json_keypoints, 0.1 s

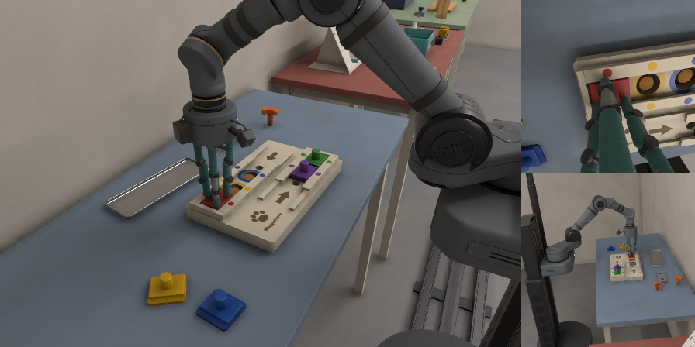R 575 192 60, -1 0 -100, 54 -84 0, 34. Base. Camera 161 763 555, 40 -74 -54, -88 -47 0
{"arm": {"points": [575.4, 192.2, 179.8, 560.2, 214.5, 59.8, 589.0, 169.1, 59.8]}, "base": [0.0, 0.0, 0.000]}

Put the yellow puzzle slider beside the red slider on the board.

{"arm": {"points": [575.4, 192.0, 191.3, 560.2, 214.5, 71.3, 589.0, 169.1, 71.2]}, "base": [0.0, 0.1, 0.000]}
